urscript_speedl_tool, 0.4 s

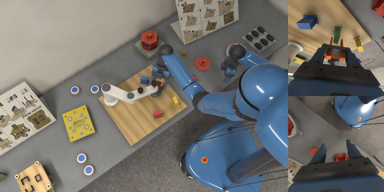R 383 1266 679, 0 100 0, -12 0 -99, 64. L 15 1268 636, -15 94 -32, 90 0 -43, 62. Base. Camera 1400, -5 91 41, 100 5 0

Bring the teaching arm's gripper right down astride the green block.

speedl(in_tool([0.000, 0.000, 0.000, 0.00, 0.00, 0.00]), a=5) # right
rq_move(81) # right
speedl(in_tool([0.021, 0.001, 0.058, 0.00, 0.00, 0.00]), a=5) # left
rq_move(115) # left
set_base([0.000, 0.000, 0.000])
